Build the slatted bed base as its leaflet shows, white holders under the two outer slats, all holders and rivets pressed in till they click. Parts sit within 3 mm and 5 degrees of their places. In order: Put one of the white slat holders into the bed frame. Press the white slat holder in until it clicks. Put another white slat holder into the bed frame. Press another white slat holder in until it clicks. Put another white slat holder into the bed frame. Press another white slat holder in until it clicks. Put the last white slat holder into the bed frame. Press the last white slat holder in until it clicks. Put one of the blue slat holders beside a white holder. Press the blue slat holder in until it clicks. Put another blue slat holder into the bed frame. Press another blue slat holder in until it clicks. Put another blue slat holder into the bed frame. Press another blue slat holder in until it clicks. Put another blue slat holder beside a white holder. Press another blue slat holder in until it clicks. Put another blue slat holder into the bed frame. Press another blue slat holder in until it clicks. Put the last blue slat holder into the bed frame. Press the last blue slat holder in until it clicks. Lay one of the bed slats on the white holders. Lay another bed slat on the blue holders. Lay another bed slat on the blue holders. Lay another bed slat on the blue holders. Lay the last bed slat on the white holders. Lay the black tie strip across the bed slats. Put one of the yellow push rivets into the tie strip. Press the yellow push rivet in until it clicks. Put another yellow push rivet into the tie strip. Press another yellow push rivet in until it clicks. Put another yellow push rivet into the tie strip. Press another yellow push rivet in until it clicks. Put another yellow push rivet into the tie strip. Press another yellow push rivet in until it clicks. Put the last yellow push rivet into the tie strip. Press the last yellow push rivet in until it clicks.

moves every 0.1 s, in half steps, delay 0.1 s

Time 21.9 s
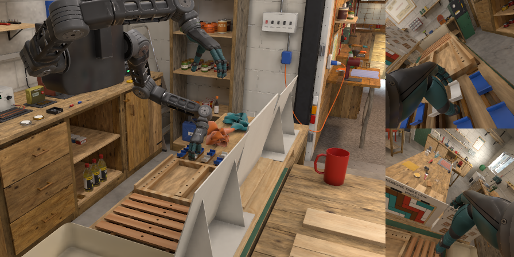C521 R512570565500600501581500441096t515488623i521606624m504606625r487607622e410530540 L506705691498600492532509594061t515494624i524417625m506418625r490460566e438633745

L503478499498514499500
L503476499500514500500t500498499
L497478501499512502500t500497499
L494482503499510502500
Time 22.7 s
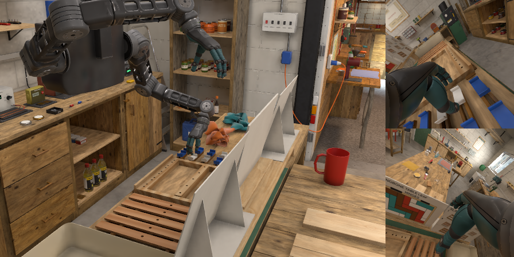C521 R512570565500600501581500441096t515488623i521606624m504606625r487607622e410530540 L504698692496600491544510589056t516489624i524417625m506418625r490460566e440631748

L500500500
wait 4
L498508499500504500500
L498514499500508500500
L499522497500508500500
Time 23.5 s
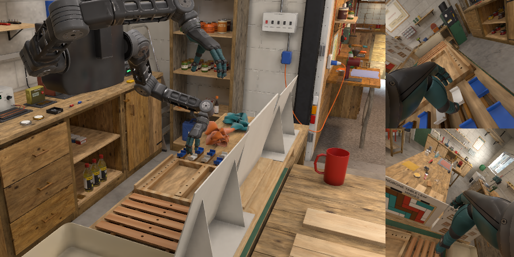C521 R512570565500600501581500441096t515488623i521606624m504606625r487607622e410530540 L504699692496600491545510589056t516489624i524417625m506418625r490460566e440630748

L500524500
L498522499500502500500
L500518500
hold
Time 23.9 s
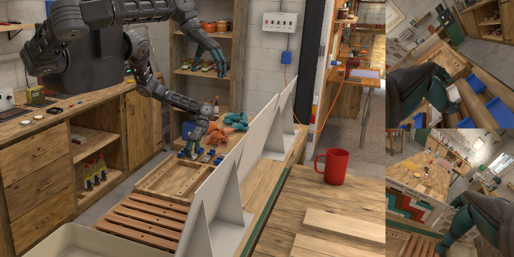C521 R512570565500600501581500441096t515488623i521606624m504606625r487607622e410530540 L503703692495600492548510587056t515489624i524417625m506418625r490460566e442631746

L500504500
hold
Lt499495500i500505500m500505500
hold
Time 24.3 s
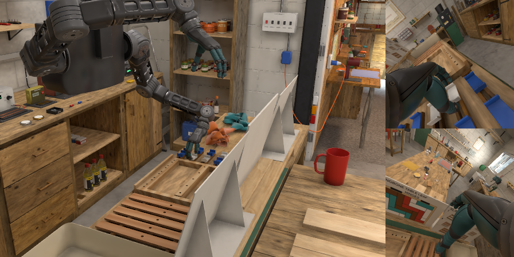C521 R512570565500600501581500441096t515488623i521606624m504606625r487607622e410530540 L504705692495600492548510587056t515489624i524418625m506418625r490460566e442632746

Lt500495500i500505500
Lt500496500i500505500m500504500
Lt500496500i500505500m500504500
Lt500501500i500502500m500504500
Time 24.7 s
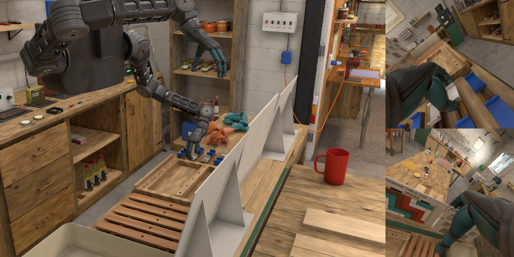C521 R512570565500600501581500441096t515488623i521606624m504606625r487607622e410530540 L504705692495600492548510587045t515484624i524424625m506424625r490460566e442632746

Lt501496500i499502500m500501500
Lt501487498i499505499m500504499r500500498
Lt502479496i499509498m500507498r500500497
Lt501479496m500508498
Lt501479496i499511498m499510497r500500497
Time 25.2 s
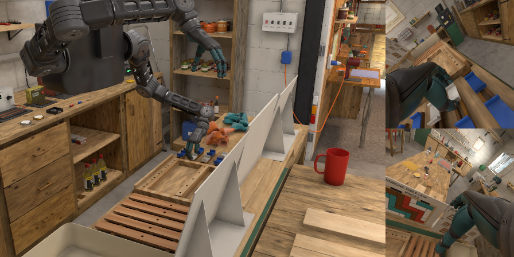C521 R512570565500600501581500441096t515488623i521606624m504606625r487607622e410530540 L504705692495600492548510587043t515482624i524425625m506425625r490460564e442632746

Lr500500497
hold
Lr500499497
hold
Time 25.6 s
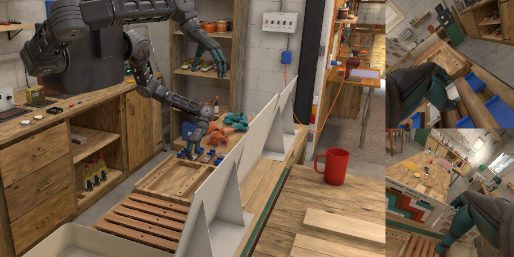C521 R512570565500600501581500441096t515488623i521606624m504606625r487607622e410530540 L504705692495600492548510587042t515482624i524425625m506425625r490460560e442632746

L500490500
L500472500r500499498
L500452500
L499438497
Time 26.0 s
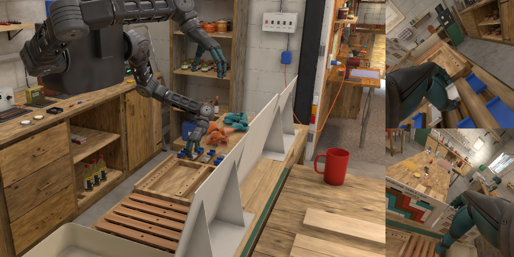C521 R512570565500600501581500441096t515488623i521606624m504606625r487607622e410530540 L503702692495600492548510587042t515482624i524425625m506425625r490459558e442631747

L492440493r500499499
L482452488500498500500
L466470479500496500500
L452484467500494500500
